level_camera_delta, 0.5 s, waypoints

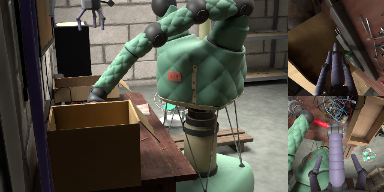R -235 222 1755, 0 100 0, -83 0 55, 102. L -223 584 1359, -7 47 -88, 4 88 47, 22. Camera 639, -1 29 96, 100 2 0

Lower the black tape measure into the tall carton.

R500500500500500500500 L499510489
